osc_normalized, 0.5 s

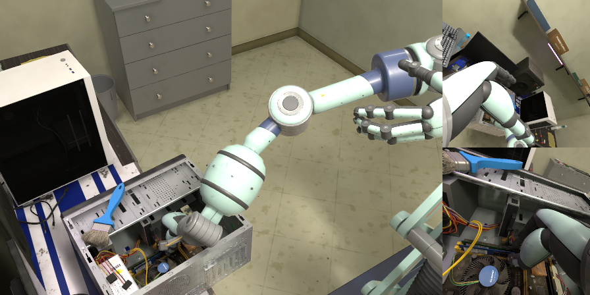R 688 -378 702, 25 -7 -97, -13 -99 4, 4, tips 16 33 124, 16 61 125, 7 43 73, -10 38 64. L 398 -108 1241, 23 -96 -18, -92 -27 27, 96, tips 15 12 123, 21 -106 124, 4 -106 125, -13 -107 122. Camera 849 216 1598, -35 -64 -68, -87 49 -1

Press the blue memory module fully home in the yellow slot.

[-0.078, 0.104, 0.108, -0.008, 0.075, 0.175, 0.88, 0.000, 0.000, 0.000, 0.000, 0.000, 0.000, 0.000, 0.000, 0.000, 0.000, 0.010, 0.010, 0.000, 0.000, 0.000, 0.000, 0.000, 0.000, -1.00, 0.000, 0.000, 0.000, 0.000, 0.000, 0.000, 0.000, 0.000, 0.000, 0.000, 0.000, 0.000]
